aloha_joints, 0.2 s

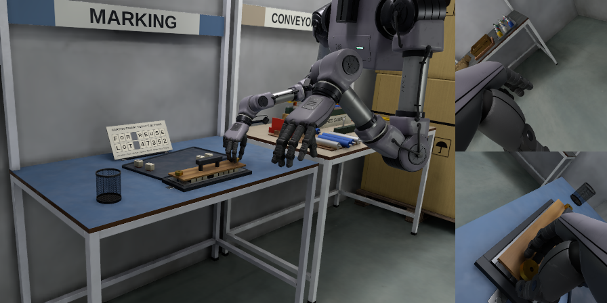R joints -31 41 116 54 -47 -34, 307 -356 55, 0 -1 -100, 75 67 -1, 33, tips 15 23 124, 23 71 126, 5 71 126, -11 40 66, -27 38 59. L joints -4 7 139 -9 -101 23, 380 330 260, 0 0 -100, -91 -42 -1, 96, tips 15 12 123, 26 -105 124, 5 -106 125, -16 -106 122, -40 -102 103. Torso joints 509. Base. Camera 773 1148 501, -26 -93 -26, -96 26 5
[-0.075, 0.124, 2.429, -0.164, -1.764, 0.402, 1.00, 0.015, 0.012, 0.123, 0.026, -0.105, 0.124, 0.005, -0.106, 0.125, -0.016, -0.106, 0.122, -0.040, -0.102, 0.103, -0.539, 0.713, 2.030, 0.941, -0.828, -0.590, 0.34, 0.015, 0.023, 0.124, 0.023, 0.071, 0.126, 0.005, 0.071, 0.126, -0.011, 0.040, 0.066, -0.027, 0.038, 0.059, 0.509, 0.000, 0.000, 0.000]

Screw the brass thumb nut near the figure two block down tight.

[-0.075, 0.127, 2.429, -0.163, -1.764, 0.404, 1.00, 0.015, 0.012, 0.123, 0.026, -0.105, 0.124, 0.005, -0.106, 0.125, -0.016, -0.106, 0.122, -0.040, -0.102, 0.103, -0.393, 0.761, 1.926, 1.265, -1.090, -1.100, 0.34, 0.015, 0.023, 0.124, 0.023, 0.071, 0.126, 0.005, 0.071, 0.126, -0.011, 0.040, 0.066, -0.027, 0.038, 0.059, 0.509, 0.000, 0.000, 0.000]
